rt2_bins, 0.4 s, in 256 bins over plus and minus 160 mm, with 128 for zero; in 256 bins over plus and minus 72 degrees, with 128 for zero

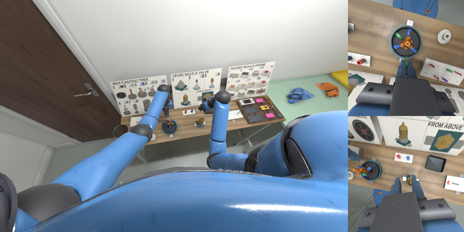R 511 -283 218, 39 15 -91, 35 -94 0, 30. L 559 -36 118, -20 0 -98, -5 100 1, 7. Base. Camera 97 -13 875, 50 -9 -86, -17 -99 0

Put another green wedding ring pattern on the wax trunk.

0 128 128 128 128 128 128 175 119 122 121 128 129 126 255 128 128 128
